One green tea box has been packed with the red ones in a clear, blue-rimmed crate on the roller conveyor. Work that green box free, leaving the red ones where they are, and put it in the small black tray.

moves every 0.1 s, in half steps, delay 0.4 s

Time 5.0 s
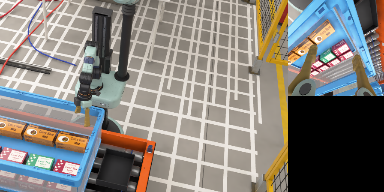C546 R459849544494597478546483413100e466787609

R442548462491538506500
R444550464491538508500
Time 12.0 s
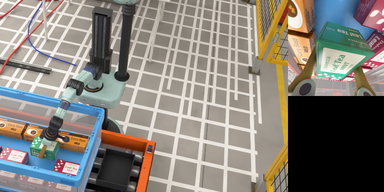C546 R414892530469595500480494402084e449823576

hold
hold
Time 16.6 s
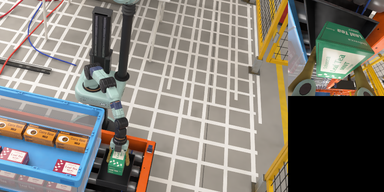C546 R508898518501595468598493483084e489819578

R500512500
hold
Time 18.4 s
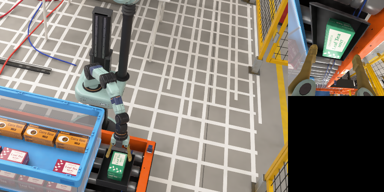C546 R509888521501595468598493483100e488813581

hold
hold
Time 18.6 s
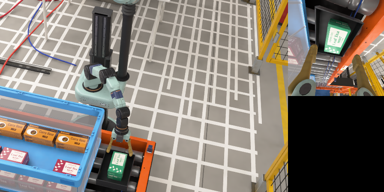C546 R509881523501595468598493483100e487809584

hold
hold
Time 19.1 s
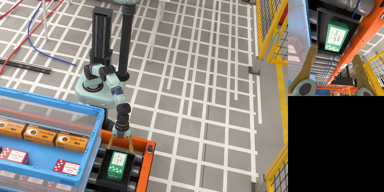C546 R510878524501595468598494483100e487806586

hold
hold
hold
hold
R500498500
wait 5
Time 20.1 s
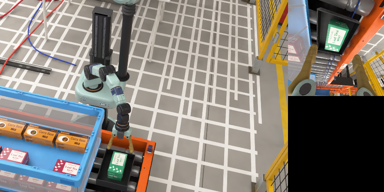C546 R510877524501595468598494483100e487806586

hold
hold
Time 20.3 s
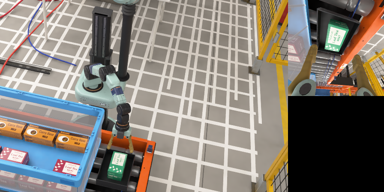C546 R510877524501595468598494483100e487806586

done
